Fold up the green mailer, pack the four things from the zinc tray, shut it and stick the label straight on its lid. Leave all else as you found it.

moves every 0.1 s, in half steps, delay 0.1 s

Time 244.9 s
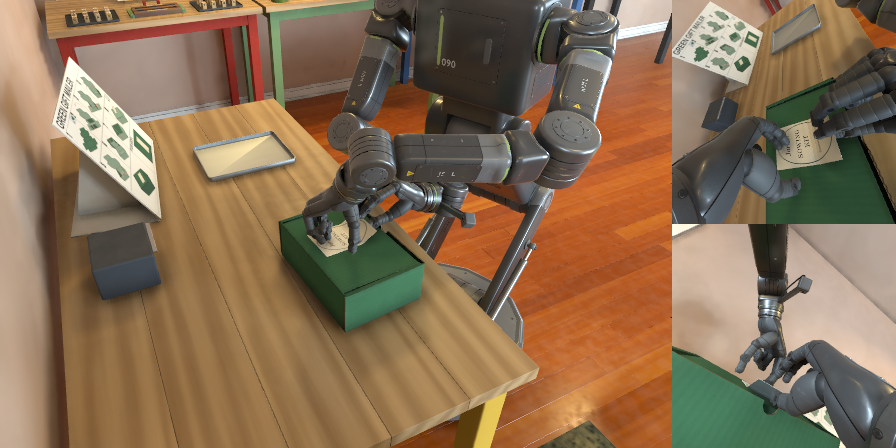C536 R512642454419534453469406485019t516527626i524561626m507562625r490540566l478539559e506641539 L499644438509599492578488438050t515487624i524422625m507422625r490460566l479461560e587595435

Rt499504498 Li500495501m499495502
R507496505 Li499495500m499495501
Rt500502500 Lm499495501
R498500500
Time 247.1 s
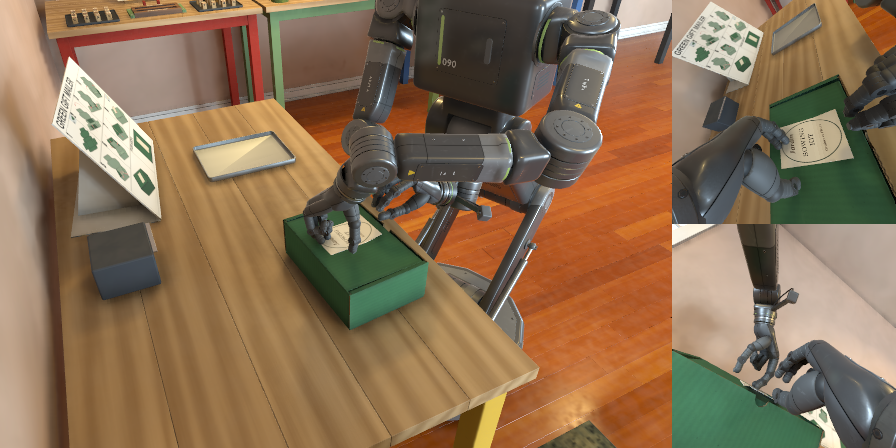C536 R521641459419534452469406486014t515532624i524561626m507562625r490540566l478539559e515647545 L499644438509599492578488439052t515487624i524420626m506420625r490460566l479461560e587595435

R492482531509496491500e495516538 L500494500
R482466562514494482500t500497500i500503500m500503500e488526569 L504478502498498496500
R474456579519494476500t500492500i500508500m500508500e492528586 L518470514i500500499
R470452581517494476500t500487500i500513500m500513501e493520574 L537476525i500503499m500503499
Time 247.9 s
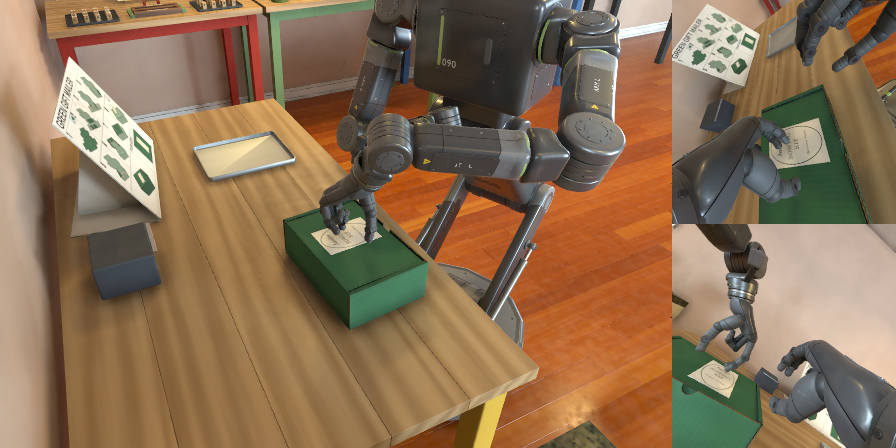C536 R512629482434563458447422466040t515519625i524575626m507575626r490540566l478539559e511652564 L507642442511599491578486440053t515487624i524419625m506419625r490460566l479461560e595595432

R471470543510500485500 L498520502
L500512502
L502512500i500498500
hold
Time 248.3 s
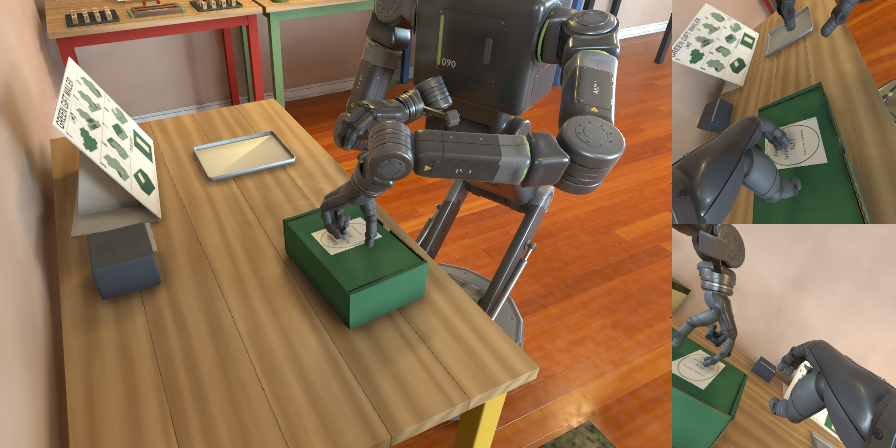C536 R507624490440571462441429462041t515519625i524575626m507575626r490540566l478539559e509652567 L506644443510599492579487440050t515487624i524422625m506421625r490460566l479461560e595596432

Lm500497501
Li500497501
hold
L502500500i500496501m500496502
L504482500
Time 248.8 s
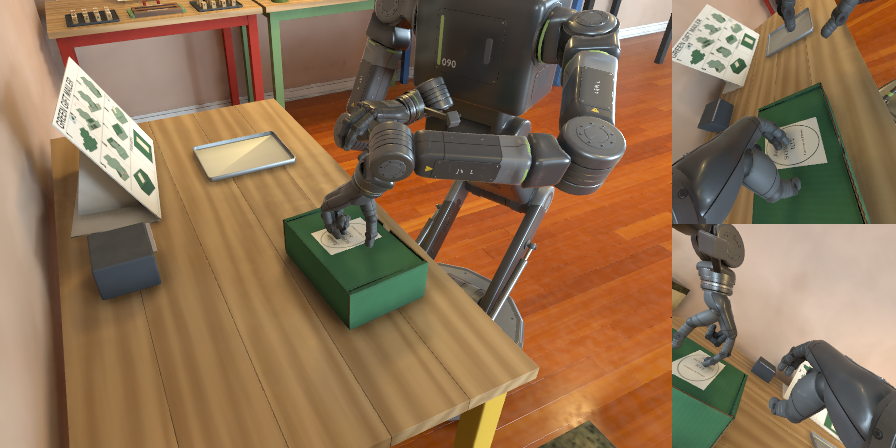C536 R507624489440570462441429462041t515519625i524575626m507575626r490540566l478539559e509652567 L507644442510599492579488439051t515487624i524421625m506421625r490460566l479461560e596597432

L509470507
R500498502 L522470517i500501500m501500500
L530486522m500502499
L530506518
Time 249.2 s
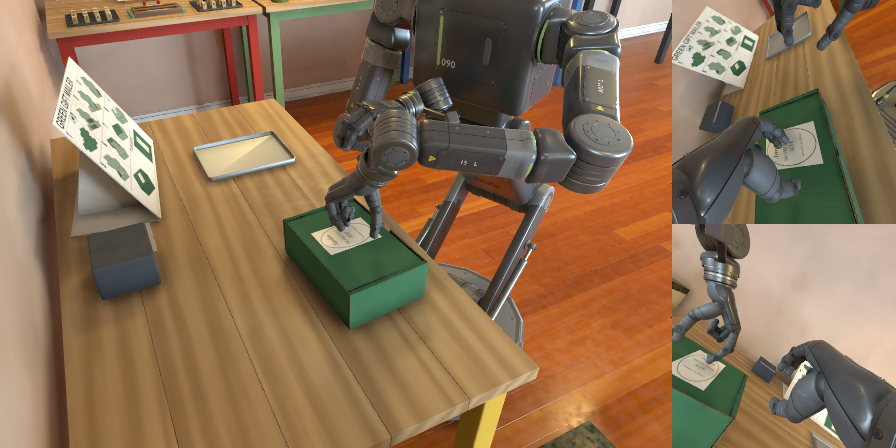C536 R507624489440570462441429462041t515519625i524575626m507575626r490540566l478539559e509652567 L510640444511599492578486440054t515487624i524418626m507418626r490460566l479461560e597595431

L519522512
L507528505e510506499
L500524502
L498514502
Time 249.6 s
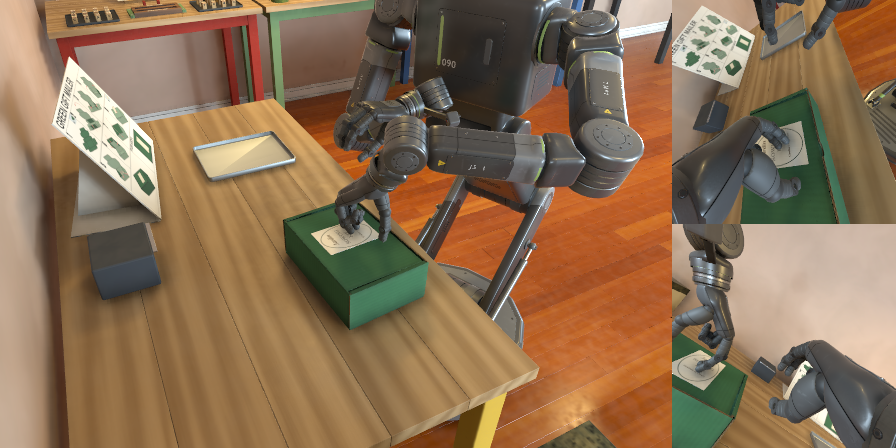C536 R507624489440570462441429462041t515519625i524575626m507575626r490540566l478539559e509652567 L513644446511599492578486440052t515487624i524420626m506420625r490460566l479461560e601596431

L500502500
L502482500i500499500
L509470505
L522468515
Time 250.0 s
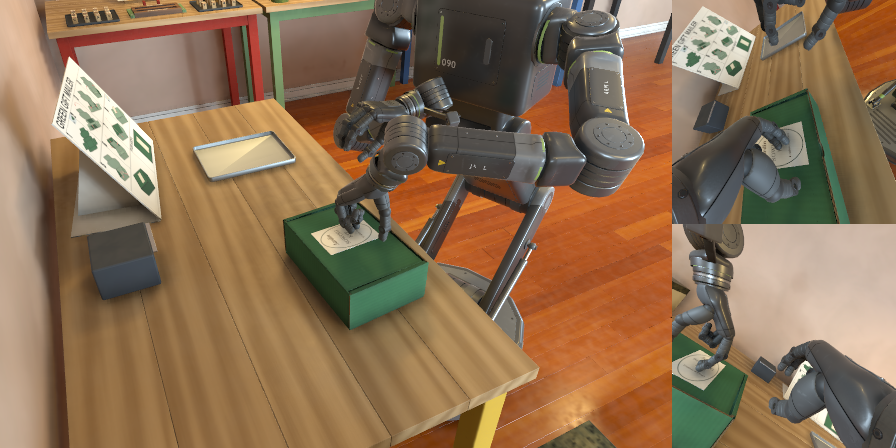C536 R507624489440570462441429462041t515519625i524575626m507575626r490540566l478539559e509652567 L513642446511599492578487440052t515487624i524420626m506420625r490460566l479461560e601596430

L534488522
L532506520
L520522515
L507528507
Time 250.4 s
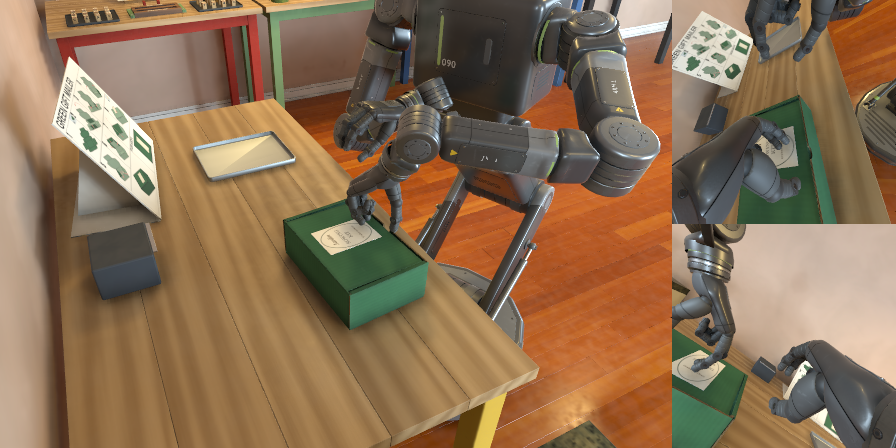C536 R507624489440570462441429462041t515519625i524575626m507575626r490540566l478539559e509652567 L519641450511599491578486440052t515487624i524420626m506420625r490460566l479461560e606595429

L500524502
L498518502
L500502502
L502484500
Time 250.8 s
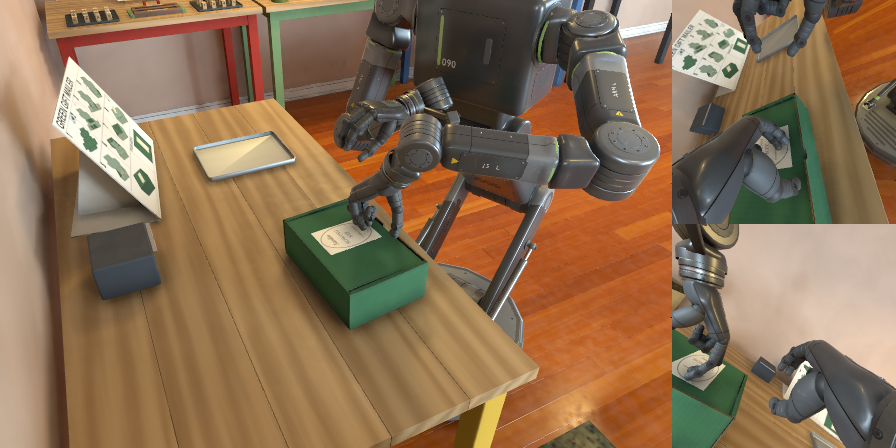C536 R507624489440570462441429462041t515519625i524575626m507575626r490540566l478539559e509652567 L519645450510599492579487440050t515487624i524421625m506422625r490460566l479461560e607597430

L505464495i500498500m500498500
L510448485
L522448470
L536456450
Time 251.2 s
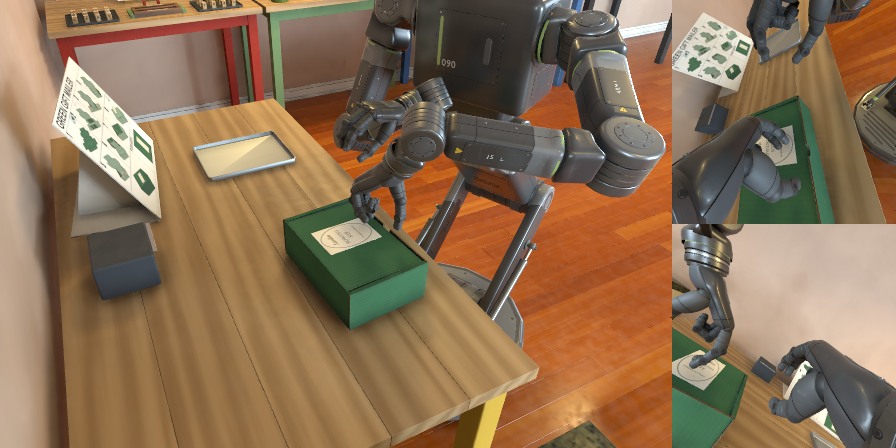C536 R507624489440570462441429462041t515519625i524575626m507575626r490540566l478539559e509652567 L520638448511599492578486440052t515487624i524419625m506419625r490460566l479461560e608595429

L548464437e543476491
L551466432e547474492
L551466432
L549468431
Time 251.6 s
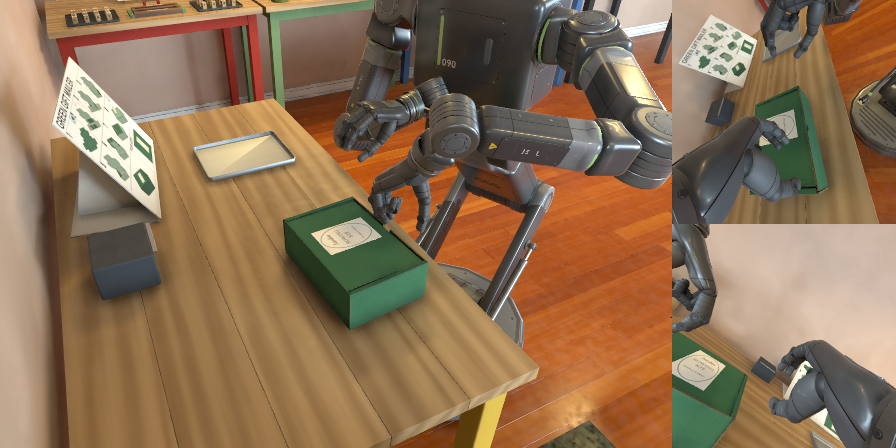C536 R507624489440570462441429462041t515519625i524575626m507575626r490540566l478539559e509652567 L530630435511599492578486440052t515487624i524419625m506419625r490460566l479461560e616590427

L546466433
L548466435
L538474450
L519486474
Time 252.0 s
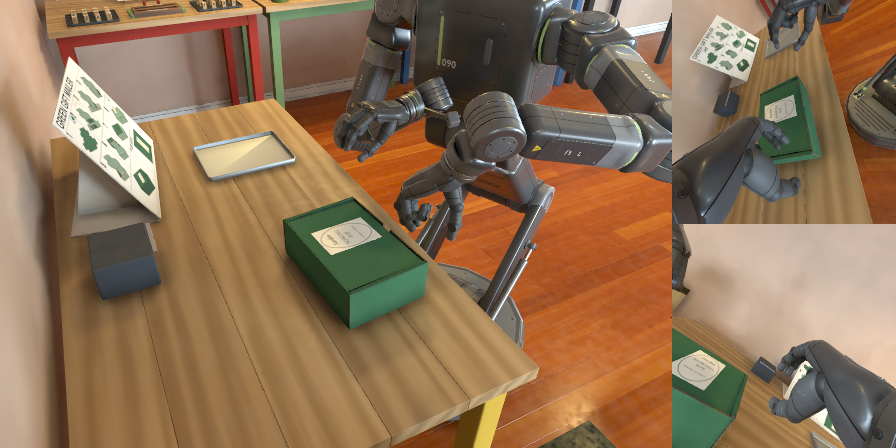C536 R507624489440570462441429462041t515519625i524575626m507575626r490540566l478539559e509652567 L539624421510599492579487440052t515487624i524419625m506419625r490460566l479461560e623587427

hold
hold
hold
hold
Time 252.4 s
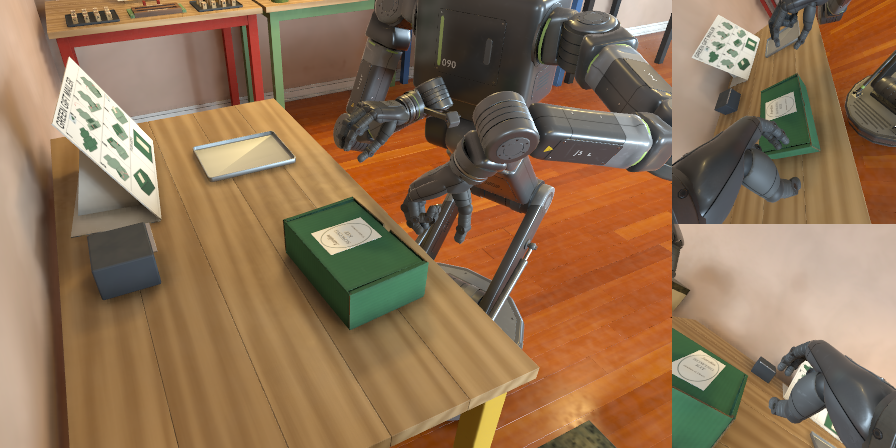C536 R507624489440570462441429462041t515519625i524575626m507575626r490540566l478539559e509652567 L541623419511599492578486439052t515487624i524419625m506419625r490460566l479461560e625586427

hold
hold
L498498502
hold
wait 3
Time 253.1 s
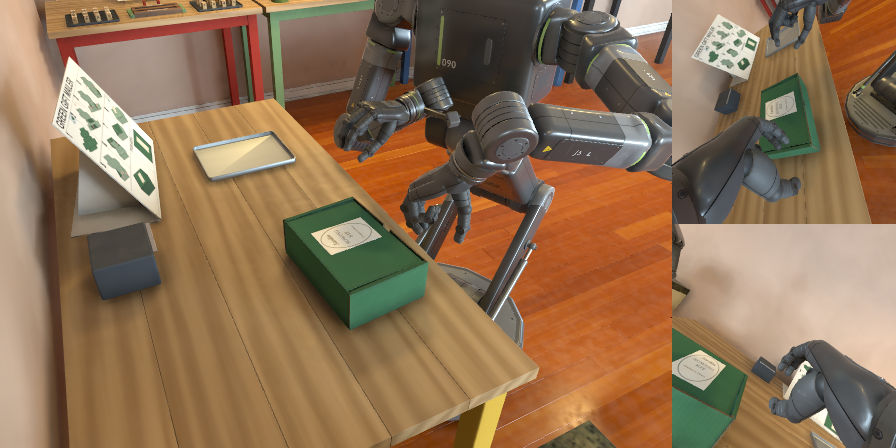C536 R507624489440570462441429462041t515519625i524575626m507575626r490540566l478539559e509652567 L541623419511599492578486440052t515487624i524419625m506419625r490460566l479461560e624586427

hold
hold
hold
hold
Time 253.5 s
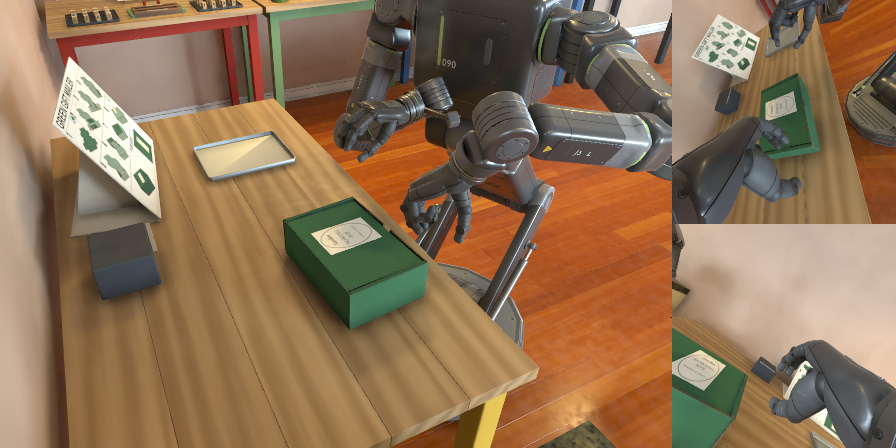C536 R507624489440570462441429462041t515519625i524575626m507575626r490540566l478539559e509652567 L541623419511599492578486440052t515487624i524419625m506419625r490460566l479461560e624586427

hold
hold
hold
hold
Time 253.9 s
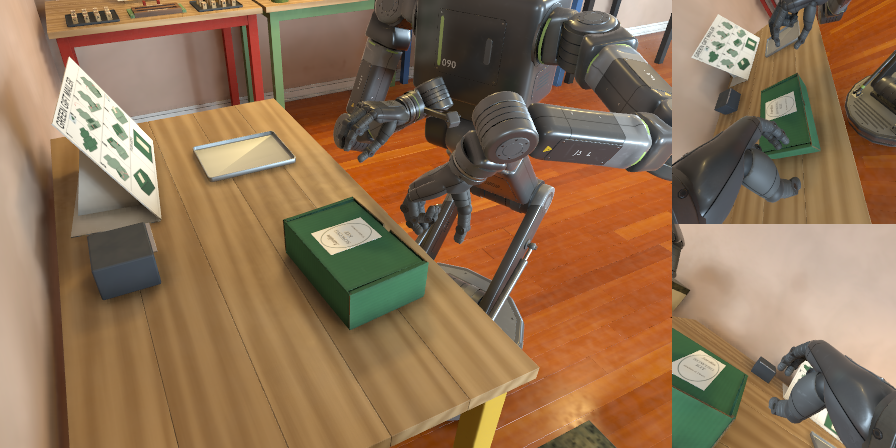C536 R507624489440570462441429462041t515519625i524575626m507575626r490540566l478539559e509652567 L541623419511599492578486440052t515487624i524419625m506419625r490460566l479461560e624586427

done
